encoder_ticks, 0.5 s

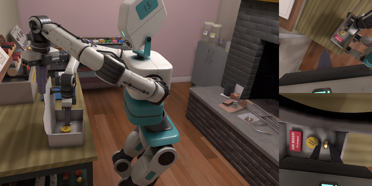R joints 104 11 -113 91 -79 70 -102, 458 -14 841, 5 0 -100, -5 -100 0, 35. L joints 126 29 -98 65 112 -107 -10, 531 216 1150, 9 -1 -100, -73 -68 -6, 0. Torso joints 305. Base. Camera 378 1107 1559, -25 -87 -43, -97 24 7
3228,2173,767,3080,1149,2844,891,35,3479,2378,928,2787,3322,832,1935,0,305,0,0,2048

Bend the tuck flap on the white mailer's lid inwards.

3284,2190,807,3080,1220,2898,1046,35,3464,2300,949,2752,3326,837,1984,0,305,0,0,2048
